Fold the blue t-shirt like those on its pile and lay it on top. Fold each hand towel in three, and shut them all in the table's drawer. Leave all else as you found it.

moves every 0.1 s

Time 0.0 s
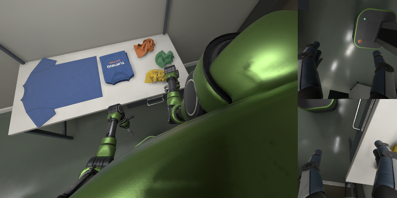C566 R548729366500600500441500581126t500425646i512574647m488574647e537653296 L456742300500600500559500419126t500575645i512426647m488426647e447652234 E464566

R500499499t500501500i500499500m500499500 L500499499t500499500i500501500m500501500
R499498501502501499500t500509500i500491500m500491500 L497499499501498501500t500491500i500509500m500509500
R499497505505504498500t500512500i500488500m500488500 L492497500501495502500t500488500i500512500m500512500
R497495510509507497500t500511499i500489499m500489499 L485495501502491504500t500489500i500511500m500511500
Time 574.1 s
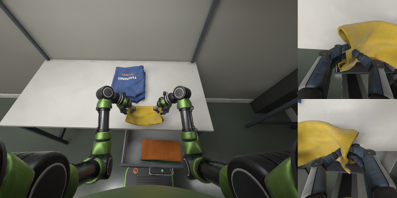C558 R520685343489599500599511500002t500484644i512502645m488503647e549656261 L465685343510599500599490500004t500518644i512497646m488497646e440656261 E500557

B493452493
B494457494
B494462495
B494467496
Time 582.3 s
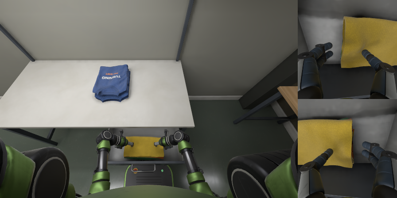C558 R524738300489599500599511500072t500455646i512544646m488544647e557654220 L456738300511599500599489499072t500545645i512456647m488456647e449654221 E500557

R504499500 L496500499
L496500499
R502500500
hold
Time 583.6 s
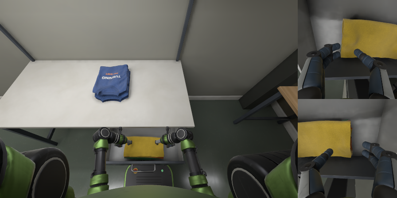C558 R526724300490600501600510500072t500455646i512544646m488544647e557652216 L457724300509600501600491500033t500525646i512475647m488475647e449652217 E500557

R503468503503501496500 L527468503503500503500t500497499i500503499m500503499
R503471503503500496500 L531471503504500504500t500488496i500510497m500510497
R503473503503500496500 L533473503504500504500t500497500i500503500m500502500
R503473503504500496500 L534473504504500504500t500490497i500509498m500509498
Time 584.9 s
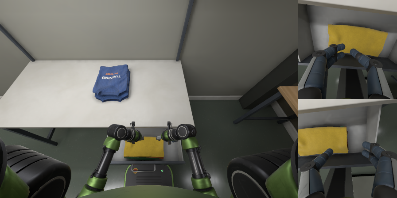C558 R528704303500600509600500500072t500455646i512544646m488544647e560651213 L478704303500600509600500500012t500515645i512486647m488486647e434652216 E500557

hold
R500500500
hold
R500500501
hold
R500500500
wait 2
B497500500
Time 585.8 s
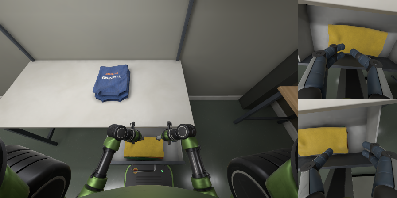C558 R528704303500600509600500500072t500455646i512544646m488544647e560651213 L478704303500600509600500500012t500515645i512486647m488486647e434652216 E500557

B486498500
L500500499 B472496500
B458493501
B448492501
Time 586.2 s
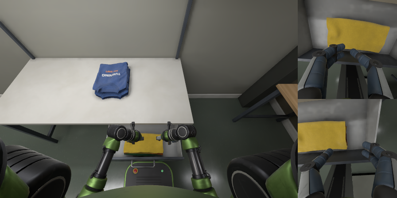C558 R528705301500600508600500500072t500455646i512544646m488544647e560651210 L478705301500600508600500500012t500515645i512486647m488486647e434651212 E500557

B442491501
B441491501
B444491501
B451492500
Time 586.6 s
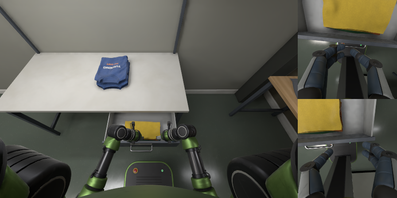C557 R528704303500600509600500500072t500455646i512544646m488544647e559651214 L478704303500600509600500500012t500515645i512486647m488486647e434652217 E500557

B462494500
B475496500
B489498500
hold
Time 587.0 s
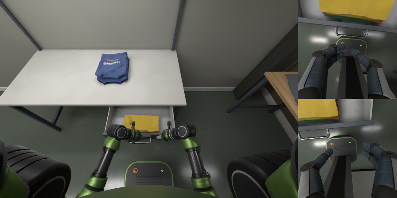C557 R528704304500600509600500500072t500455646i512544646m488544647e559652216 L478704304500600509600500500012t500515645i512486647m488486647e434652218 E500557

hold
hold
hold
R500499497
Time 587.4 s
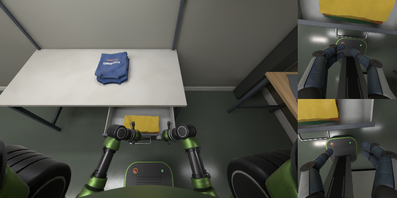C558 R528705302500600508600500500072t500455646i512544646m488544647e560651212 L478704302500600509600500500012t500515645i512486647m488486647e434652215 E500557

hold
hold
hold
hold
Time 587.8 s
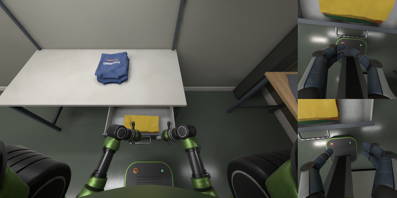C558 R528704303500600509600500500072t500455646i512544646m488544647e560651213 L478704303500600509600500500012t500515645i512486647m488486647e434652216 E500557

L501504499503501500500
L502509498507502501500
L504516496512503501500
L505520496516504501500
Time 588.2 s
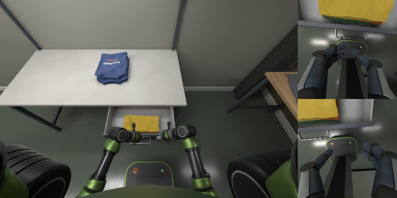C558 R528705303500600509600500500072t500455646i512544646m488544647e560651213 L478707303499599515600501499012t500515645i512486647m488486647e432651213 E500557

L506523495519505501500
L506525496520506501500
L506525496520506501500
L505525498520505502500
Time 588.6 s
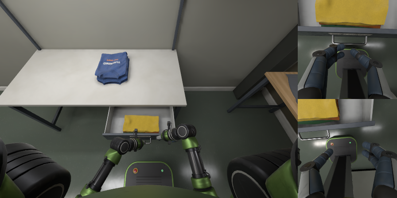C558 R528704303500600509600500500072t500455646i512544646m488544647e560651213 L481715302500593536600503493012t500515645i512486647m488486647e424647208 E500557

L504527499520505502500
L504529502520504502500
L503531504520504502500
L503530505520504502500
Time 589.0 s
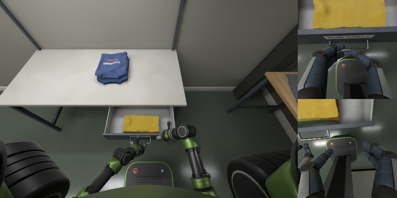C558 R528704303500600509600500500072t500455646i512544646m488544647e560651213 L482725303500582557599508489012t500515645i512486647m488486647e416645210 E500557

L502526504517503502500
L502519504513503502500
L502512507508502501500
L501506510
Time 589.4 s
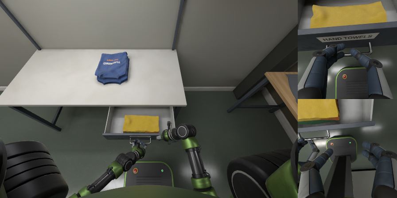C558 R528704303500600509600500500072t500455646i512544646m488544647e560651213 L483732305500572570598512487012t500515645i512486647m488486647e414646215 E500557

L500502512
L501500512
L500500512
L500500512
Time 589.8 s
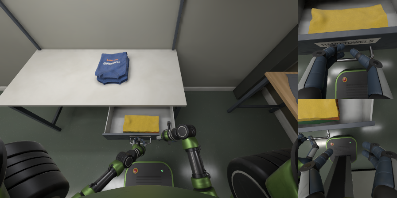C558 R528704303500600509600500500072t500455646i512544646m488544647e560651213 L483732309500571571598512487012t500515645i512486647m488486647e418648214 E500557

L500500513
L501499516
L501499520i500498501
L501499524
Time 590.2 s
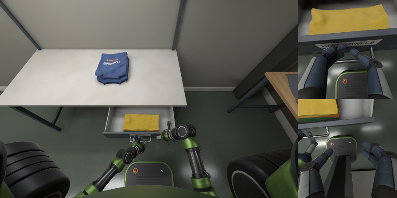C557 R528704303500600509600500500072t500455646i512544646m488544647e560651213 L483733314500571570598512487012t500515645i512487646m488486647e422649215 E500557

L501499526i500498501
L501499527
L501499527i500497501
L501499527
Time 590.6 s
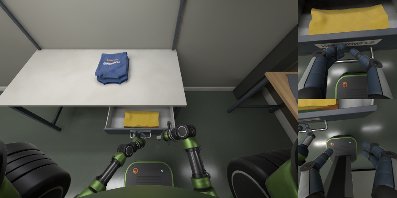C557 R528704303500600509600500500072t500455646i512544646m488544647e560651213 L483733322500571570598512487012t500515645i512486646m488486647e428651218 E500557

L500499527
L500499527i500498502
L500499527i500497502
L500499528
